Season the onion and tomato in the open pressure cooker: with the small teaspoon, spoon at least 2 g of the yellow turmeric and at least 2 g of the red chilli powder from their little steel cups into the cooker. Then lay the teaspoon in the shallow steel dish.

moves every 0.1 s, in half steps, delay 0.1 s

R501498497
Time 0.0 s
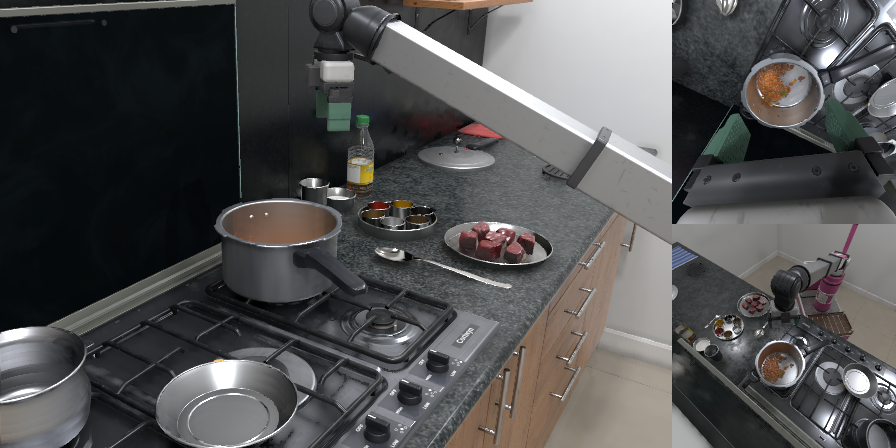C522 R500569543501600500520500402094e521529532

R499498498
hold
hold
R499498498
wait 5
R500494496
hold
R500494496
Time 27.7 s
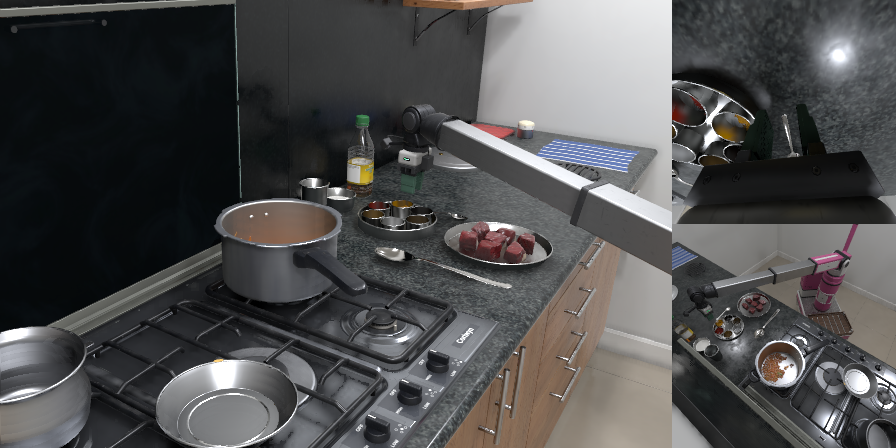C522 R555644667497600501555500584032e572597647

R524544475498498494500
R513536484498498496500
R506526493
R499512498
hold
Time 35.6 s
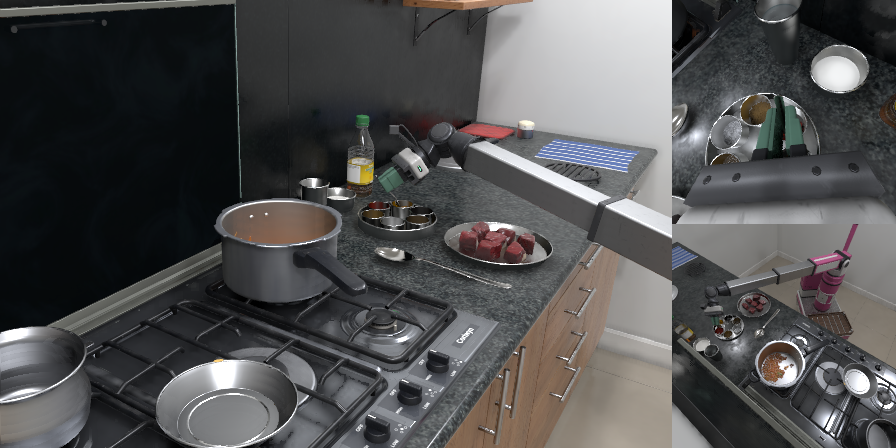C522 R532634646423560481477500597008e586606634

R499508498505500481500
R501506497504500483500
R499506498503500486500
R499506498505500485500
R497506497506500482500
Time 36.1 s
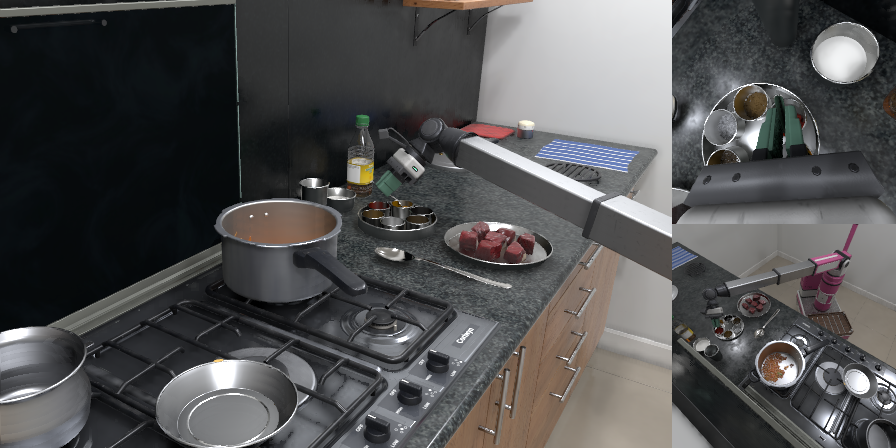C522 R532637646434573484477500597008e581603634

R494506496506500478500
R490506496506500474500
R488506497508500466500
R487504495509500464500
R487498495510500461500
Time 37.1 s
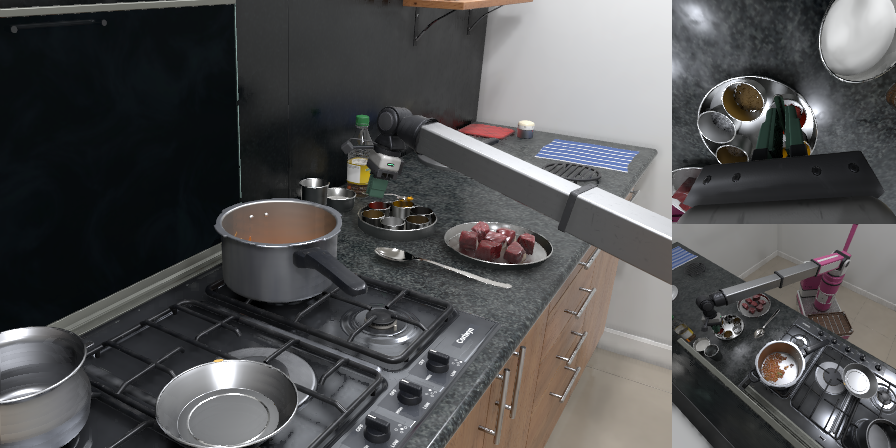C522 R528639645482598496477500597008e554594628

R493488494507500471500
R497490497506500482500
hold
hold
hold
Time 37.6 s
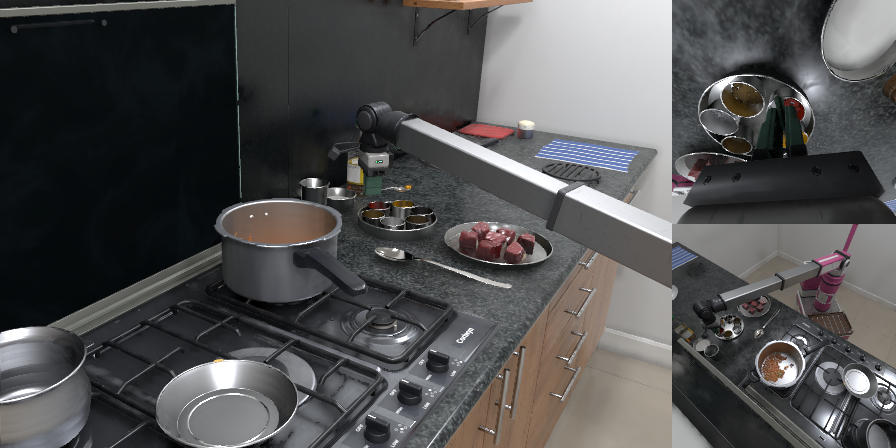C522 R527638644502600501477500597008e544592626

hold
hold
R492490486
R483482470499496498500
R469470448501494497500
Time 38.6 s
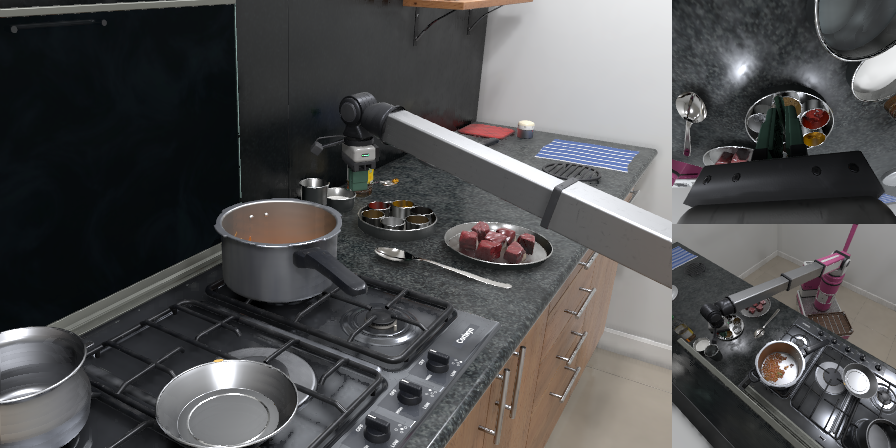C522 R515628625504600501468500595008e532582608

R436444388501486497500
R435450386501486497500
R431454384501486497500
R432460381501486497500
R432470379500484500500
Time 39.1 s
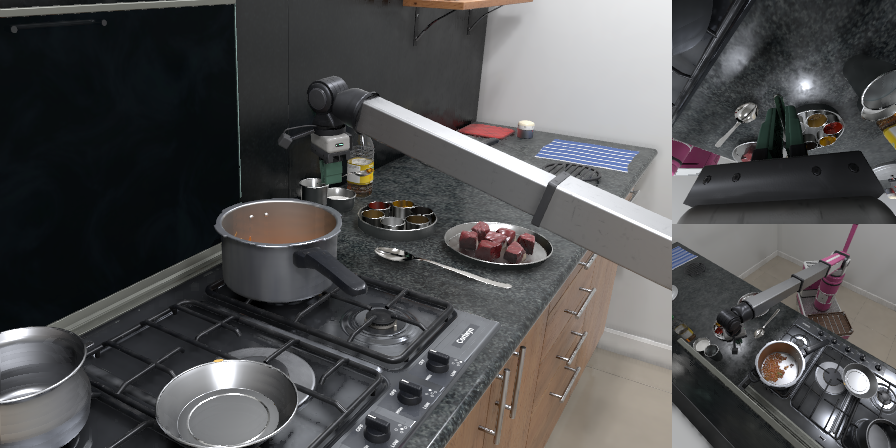C522 R499614596507600503457500590008e516571580

R432478379500484500500
R432484379498484501500
R429488378498486501500
R431492377499484503500
R431494377499484503500
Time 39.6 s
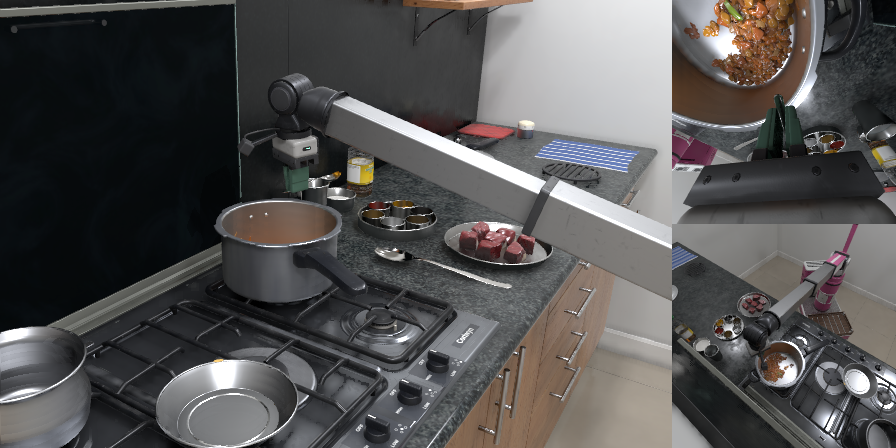C522 R481610566507600504445500583008e500566552

R432494381494484507500
R435492386488486514500
R445486400474488531500
R457482418461490547500
R473480440450492556500
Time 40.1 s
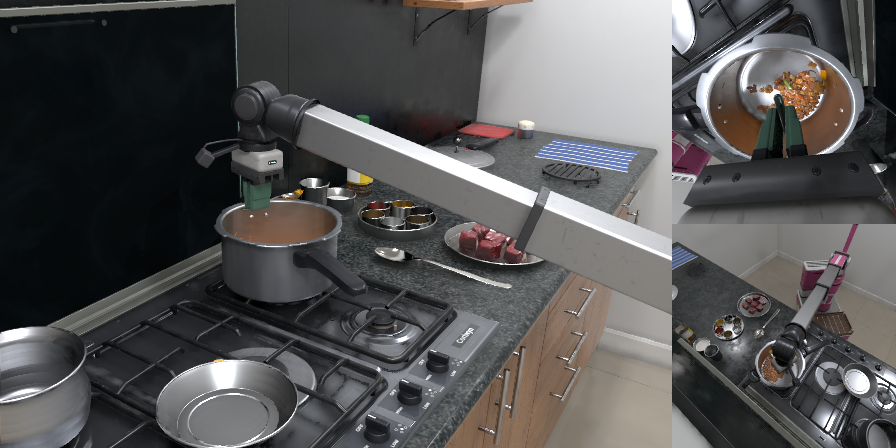C522 R464609537496600495434501575008e489565529

R485480459447494559500
R501482487445498560500
R515486509444500558500
R525494524444500558500
R532496530446500557500
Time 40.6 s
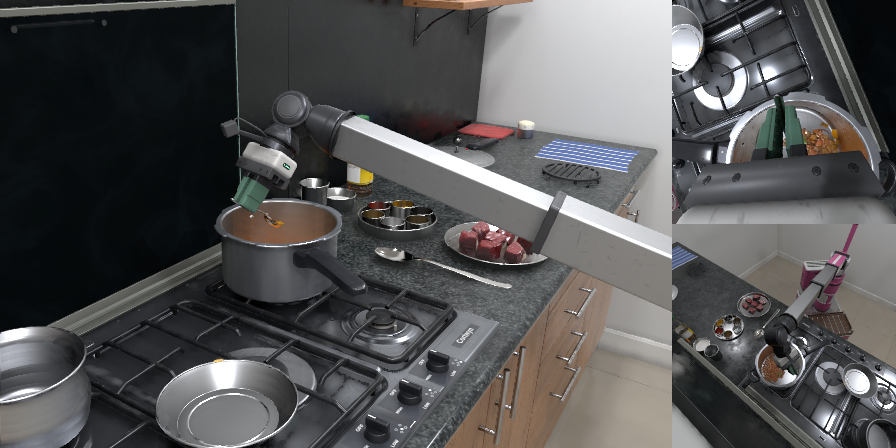C522 R461605528452574454431500572008e507574540

R538488534447500555500
R539478536449500554500
R542460539452500551500
R542452537455500547500
R535454531462500540500
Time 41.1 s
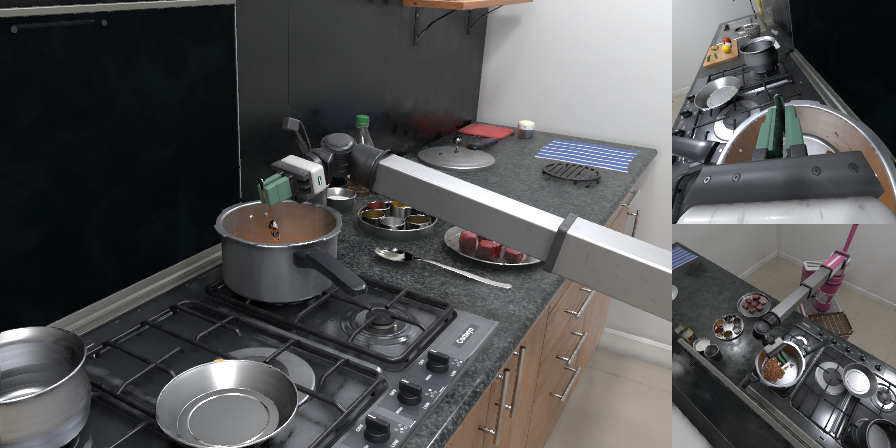C522 R470601537429518432431500572008e526596557

R526466521473500529500
R514480512485500515500
hold
hold
hold
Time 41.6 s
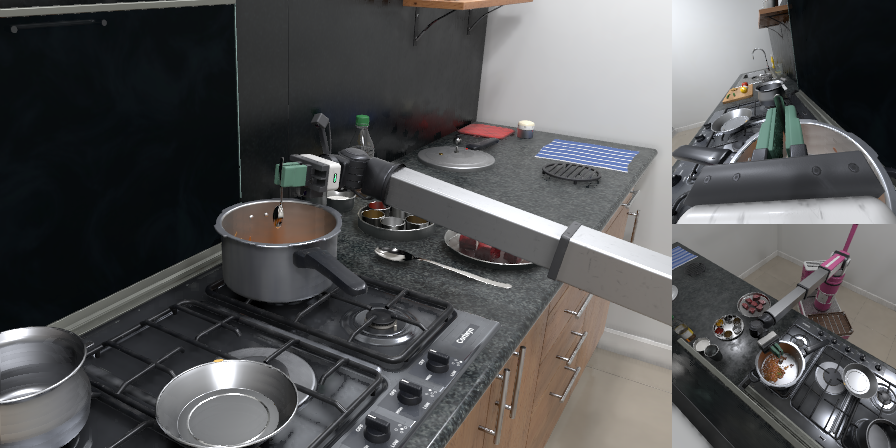C522 R476595543428488431431500572008e532603562

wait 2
R500498496
R500498494
hold
R500496496
hold
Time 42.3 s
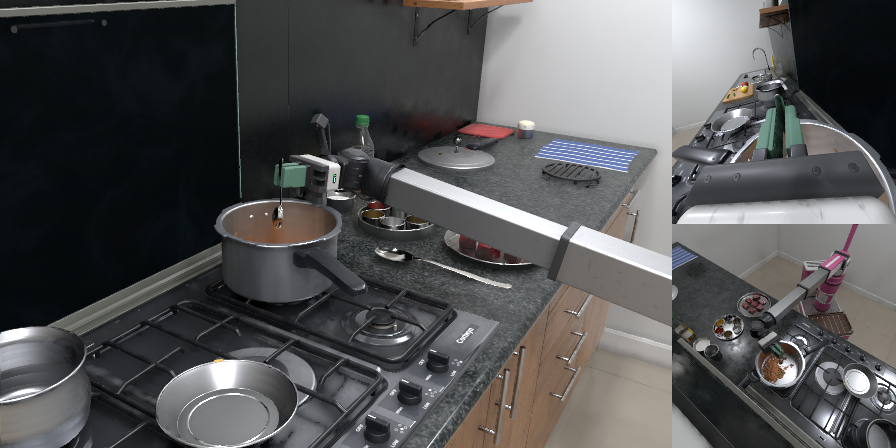C522 R476595542428488431431501572008e532603562

hold
R501486502507500495500
R502472506514500487500
R504458509521500478500
R505454511526500474500
R506452515527500471500
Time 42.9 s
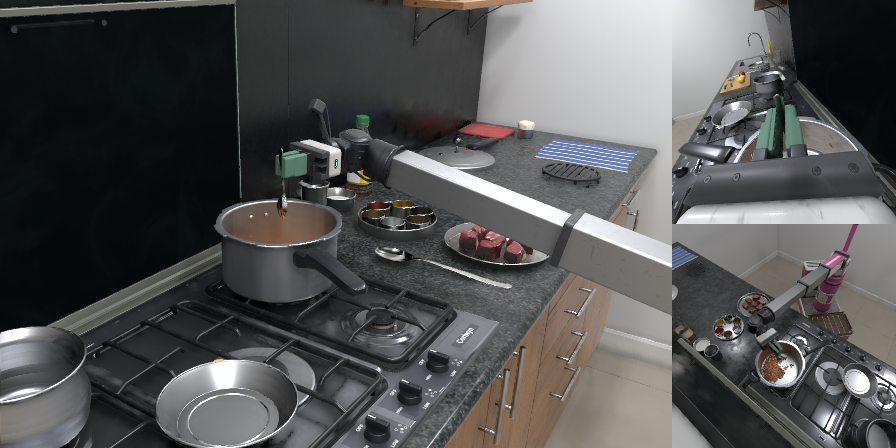C522 R476589544428503431431500572008e532594563

R509460522527500471500
R523472538526500474500
R535488557525502477500
R545502570524502479500
R549510575523502482500
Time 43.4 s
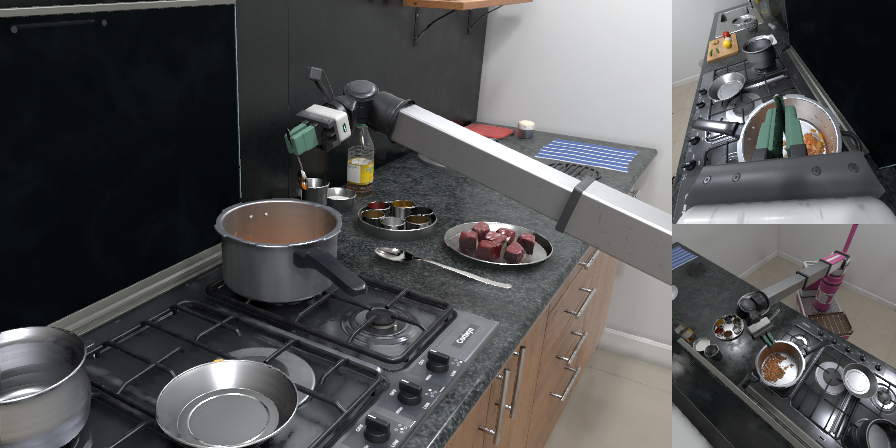C522 R481583554432534436431499573008e534572570

R552514576522500484500
R552518578522500486500
R553522580521502487500
R554528577518502490500
R558534580514500492500
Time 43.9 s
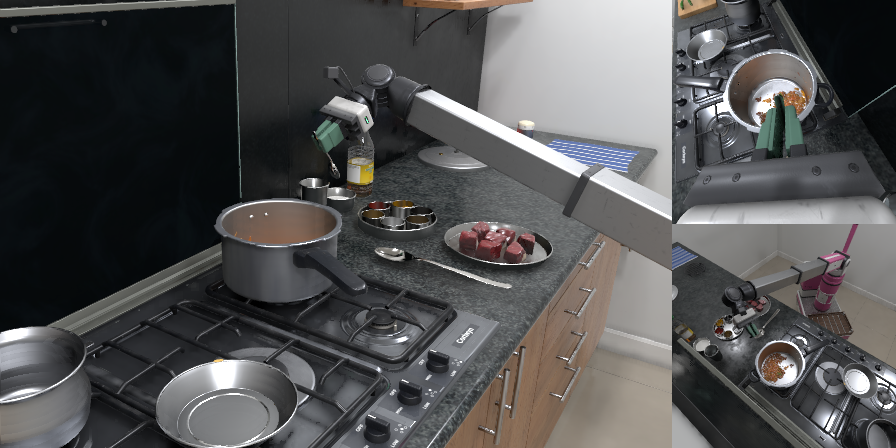C522 R495588575437554445432495573008e544567585

R558538580513500495500
R558540580511502495500
R557544578510502498500
R556548581508500499500
R556548581508500499500
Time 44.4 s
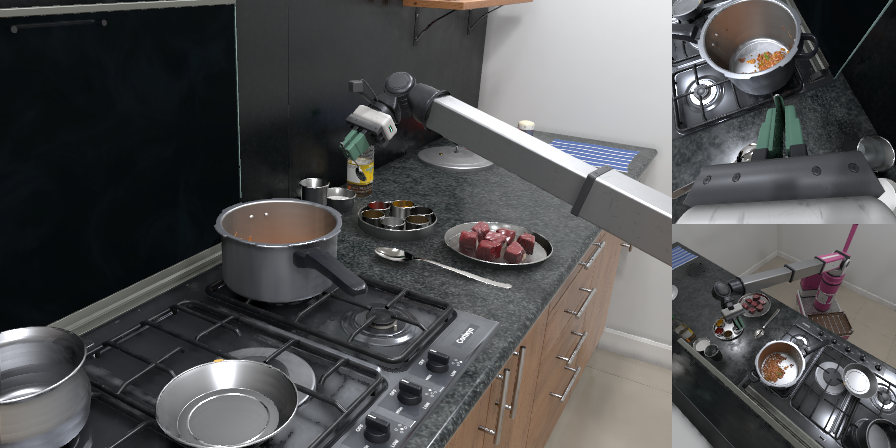C522 R510599596438561451432490573008e556573601

R558548580508500499500
R557546578507500501500
R558548580507500501500
R558548580506502500500
R558548580508502499500
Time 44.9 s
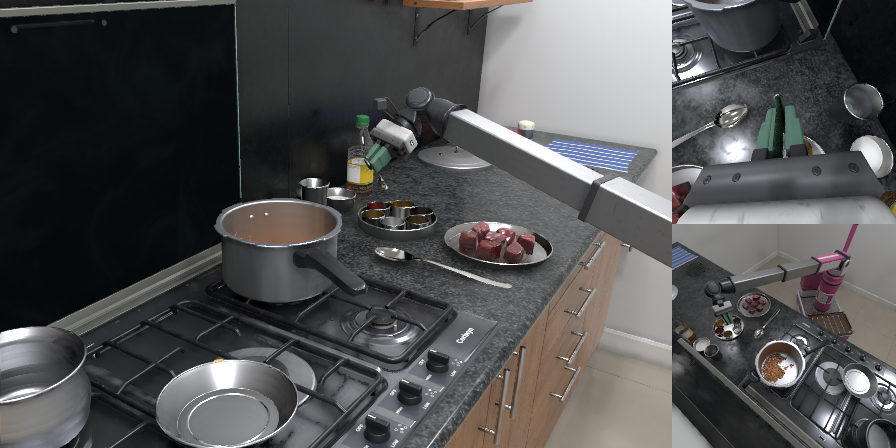C522 R524612617438564454432485572008e570584619

R557546578508500499500
R553550573506500500500
R543554562506500500500
R527554539
R513550514
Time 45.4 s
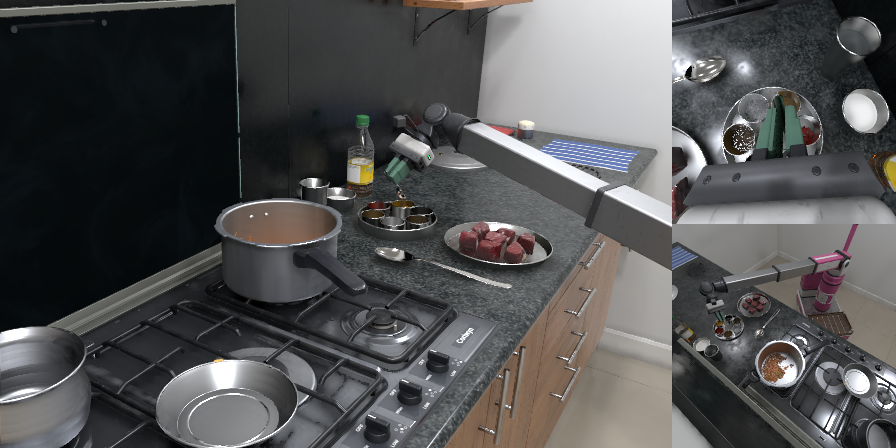C522 R537626636438567458432482571008e582595635

R503546501505504502500
R498540501510510502500
R494526502513520499500
R492512506512528497500
R490504508509534496500
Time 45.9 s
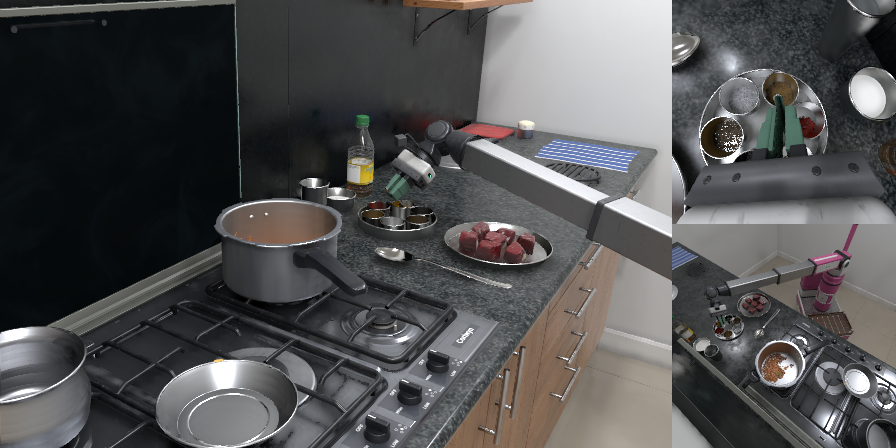C522 R537637637435569469439477576008e585605633

R488500512506538498500
R488498514504540498500
R489496515502540499500
R489496515500540500500
R490496517500540500500
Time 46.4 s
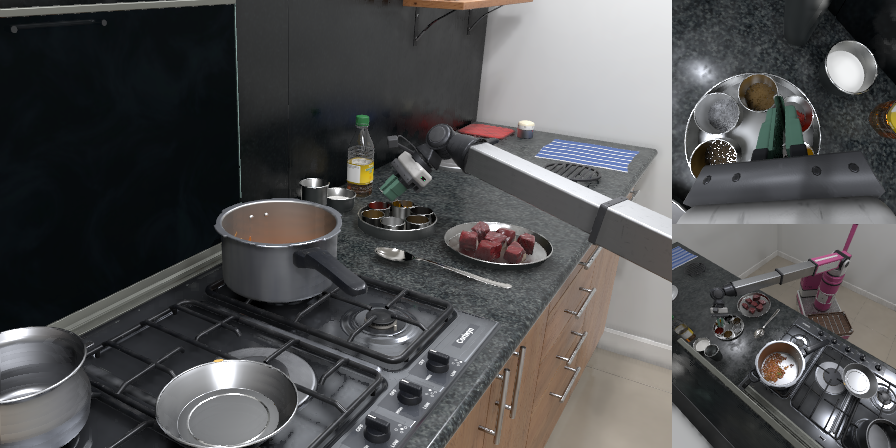C522 R534637641430571494467475591008e585605625

R492498516500540500500
R494496518500540500500
R494496518500538500500
R494496518500538500500
R496498517500540500500
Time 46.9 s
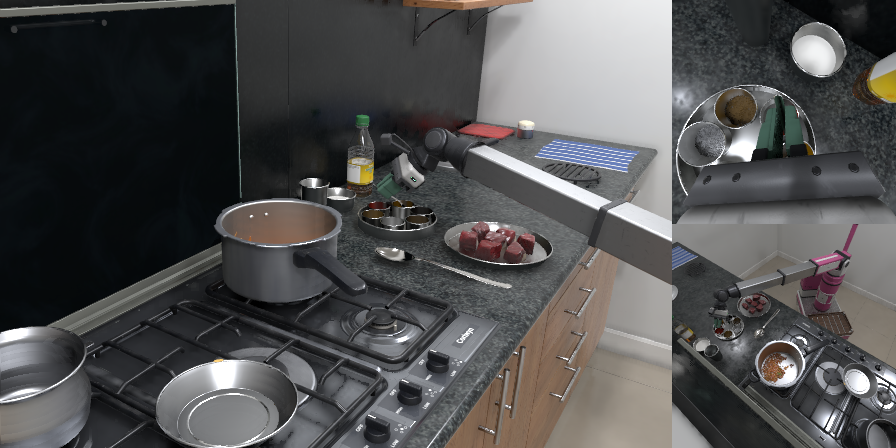C522 R533637646432571518500475597008e583605618

R499498518500540500500
R501496519502540499500
R501496519502538499500
R503496518500538500500
R503498518498538501500
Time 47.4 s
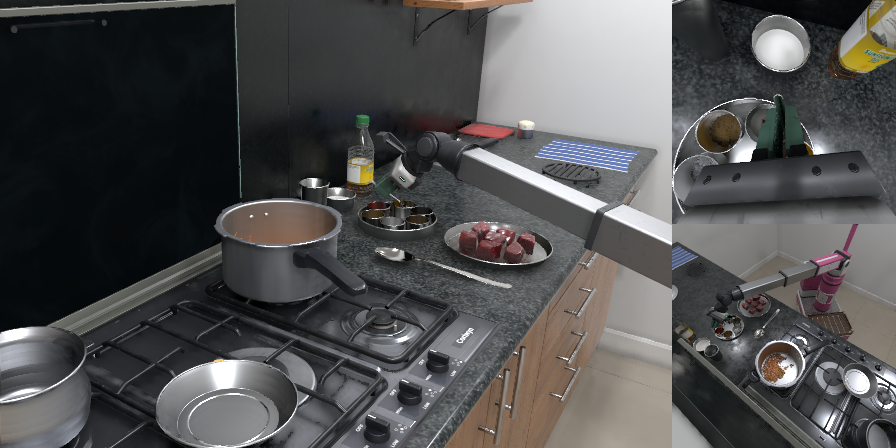C522 R533637651443571541533474591008e578605613

R504498514496530500500
R502498510490518498500
R500500504481498497500
R493502499474482496500
R491502495471474497500
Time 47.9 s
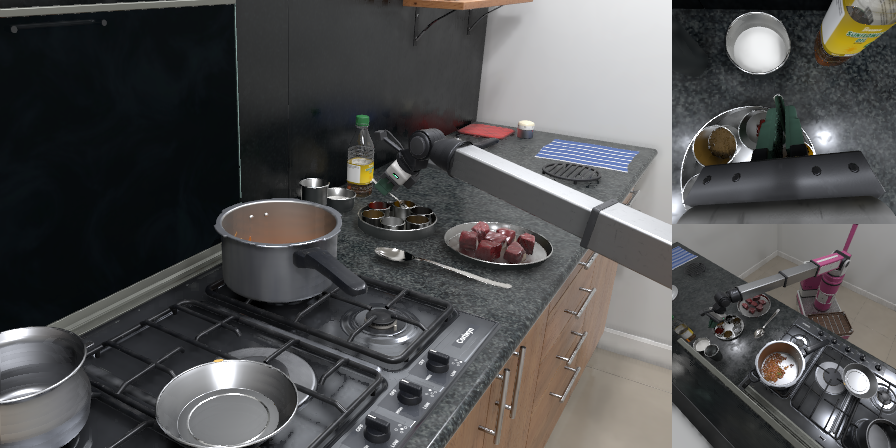C522 R533638654450576542545482587008e574604614

R491502493470474495500
R491502495474480489500
R490502498479486481500
R489500500483492470500
R487498501487498464500
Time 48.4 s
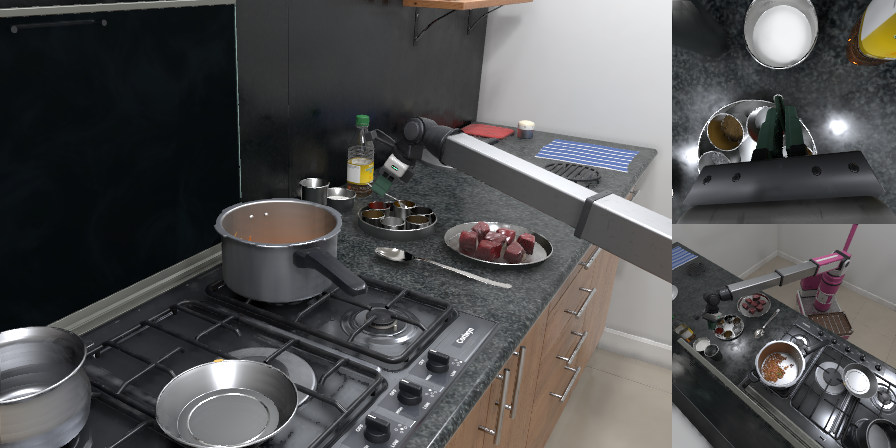C522 R531640654454587514529499596008e571600626

R487496501488500462500
R489494500488500462500
R492492501488500462500
R492490501489500463500
R494490500490500467500
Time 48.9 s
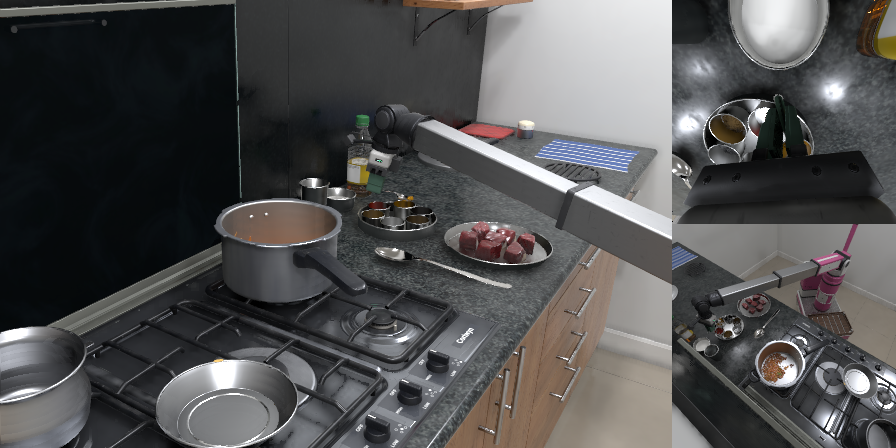C522 R528639655485599504528500596008e554594633

R494488500492500471500
R495490498495500483500
hold
R501496497
hold
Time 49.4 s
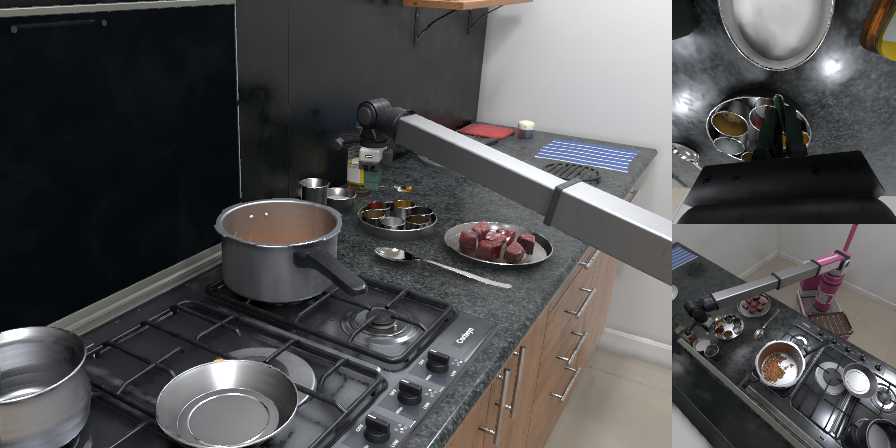C522 R527638655501600499529500596008e544592637

hold
hold
hold
R500496500
hold
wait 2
